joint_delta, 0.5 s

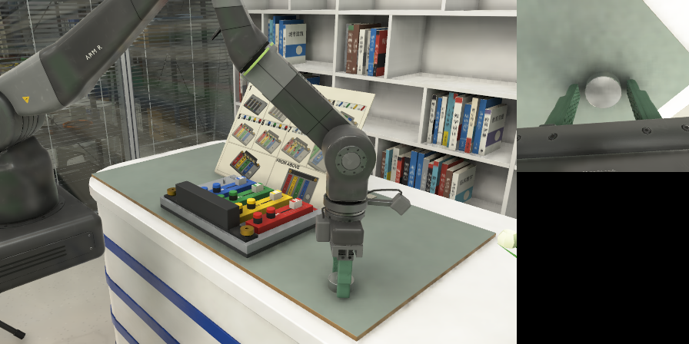R joints 45 63 70 0 46 0, 432 -467 24, 0 -1 -100, -71 -71 1, 59. Torso joints 449. Base. Camera -120 -880 465, 62 70 -34, 75 -67 -1

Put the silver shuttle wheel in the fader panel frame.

R500501497500504500474 B500500500
